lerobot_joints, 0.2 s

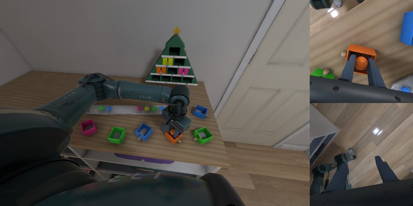R joints 19 125 -42 134 104 -56 36, 248 -420 118, -1 0 -100, -26 -97 1, 60. L joints 72 32 -84 110 -106 91 54, 396 88 43, 1 0 -100, 40 92 0, 26. Torso joints 405. Base. Head 26 43. Camera 104 36 488, 66 32 -68, 44 -90 0
{"right_j1.pos": 19.3, "right_j2.pos": 124.7, "right_j3.pos": -41.5, "right_j4.pos": 133.8, "right_j5.pos": 104.2, "right_j6.pos": -56.1, "right_j7.pos": 36.1, "right_grip.pos": 54, "left_j1.pos": 72.1, "left_j2.pos": 32.0, "left_j3.pos": -84.4, "left_j4.pos": 110.4, "left_j5.pos": -105.9, "left_j6.pos": 91.4, "left_j7.pos": 53.9, "left_grip.pos": 23, "t1.pos": 405.0, "forward.pos": 0.0, "left.pos": 0.0, "turn_left.pos": 0.0, "pan.pos": 25.9, "tilt.pos": 43.0}

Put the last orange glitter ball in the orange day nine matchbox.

{"right_j1.pos": 19.3, "right_j2.pos": 124.7, "right_j3.pos": -41.6, "right_j4.pos": 133.8, "right_j5.pos": 104.2, "right_j6.pos": -56.1, "right_j7.pos": 36.1, "right_grip.pos": 54, "left_j1.pos": 70.8, "left_j2.pos": 31.9, "left_j3.pos": -85.3, "left_j4.pos": 109.8, "left_j5.pos": -107.6, "left_j6.pos": 90.2, "left_j7.pos": 54.1, "left_grip.pos": 21, "t1.pos": 405.1, "forward.pos": 0.1, "left.pos": 0.1, "turn_left.pos": 0.0, "pan.pos": 25.9, "tilt.pos": 43.0}
